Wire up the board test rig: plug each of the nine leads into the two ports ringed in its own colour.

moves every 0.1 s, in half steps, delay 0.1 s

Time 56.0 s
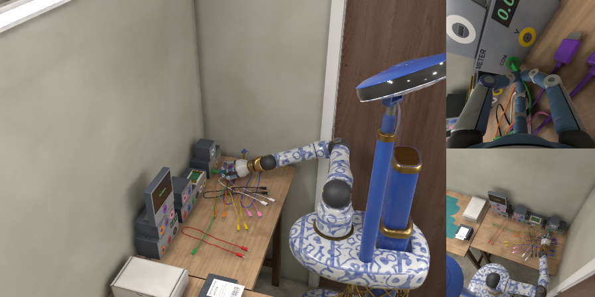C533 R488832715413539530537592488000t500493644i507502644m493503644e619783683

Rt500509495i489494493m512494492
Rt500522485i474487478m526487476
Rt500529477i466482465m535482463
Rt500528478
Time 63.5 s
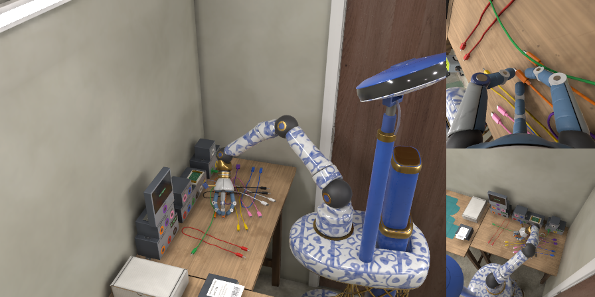C533 R489834642495578438506563578021t500481646i516508646m484508646e557740662

hold
R502506499t500504500i497500501m504500501
R502506499t500504500i497500501m504500501
R501508497t500504500i496500501m504500501
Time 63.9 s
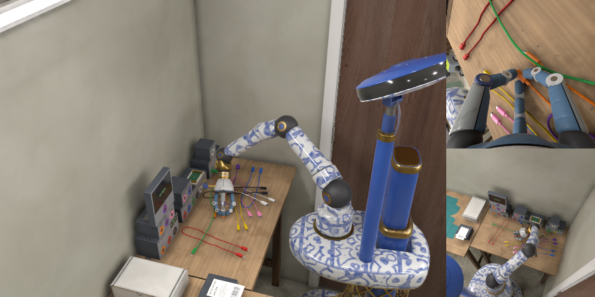C533 R489834642495578438506563578012t500485646i513505646m487505646e557740662

R499508498t500504501i500503501m500503501
Rt500504500
R501508497t500502499i495501499m505501499
Rt500508495i488496494m513496494
Rt500513492i481492489m520492489
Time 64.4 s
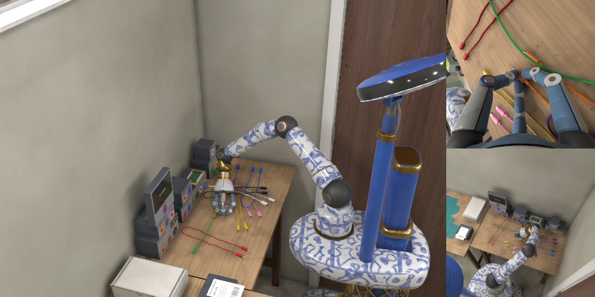C533 R489835642495578437506563578008t500489647i512503646m488503646e557741662

Rt500515491i479492488m521492488
Rm520493488
Ri480493488
R499506498m520493487
R499500498
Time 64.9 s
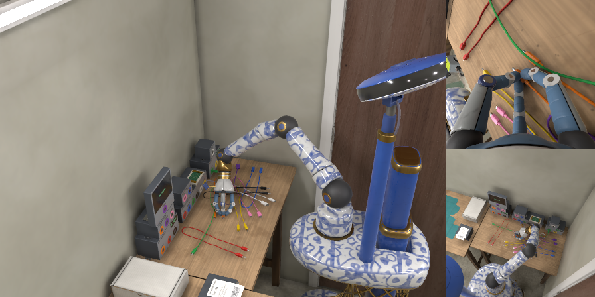C533 R489835642495578437506563577004t500491644i511502646m489502646e557741662

R500492500t500511494i479493487m521493487e505498503
R501482502
R502476506t500507496i478493486
R502470506t500506497m522493486
